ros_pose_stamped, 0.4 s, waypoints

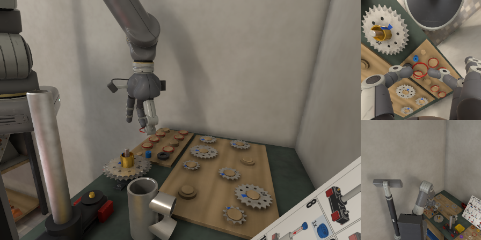R 417 -121 98, 1 1 -100, 2 100 1, 32, tips 0 -30 158, 30 111 168, 0 26 160, -30 110 168. Camera 259 -678 320, 43 85 -31, 90 -44 4
pose: {position: {x: 0.4169, y: -0.1207, z: 0.0984}, orientation: {x: 0.010, y: 1.000, z: 0.004, w: 0.005}}
gripper: {position: 0.0324}
thumb: {thumb_x: 0.0000, thumb_y: -0.0301, thumb_z: 0.1581}
index: {index_x: 0.0303, index_y: 0.1107, index_z: 0.1678}
middle: {middle_x: 0.0000, middle_y: 0.0256, middle_z: 0.1598}
ring: {ring_x: -0.0303, ring_y: 0.1102, ring_z: 0.1675}

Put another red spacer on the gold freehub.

pose: {position: {x: 0.3477, y: -0.2068, z: 0.1113}, orientation: {x: 0.220, y: 0.976, z: -0.002, w: -0.001}}
gripper: {position: 0.0175}
thumb: {thumb_x: 0.0000, thumb_y: -0.0281, thumb_z: 0.1573}
index: {index_x: 0.0303, index_y: 0.1110, index_z: 0.1676}
middle: {middle_x: 0.0000, middle_y: 0.0234, middle_z: 0.1590}
ring: {ring_x: -0.0303, ring_y: 0.1103, ring_z: 0.1674}
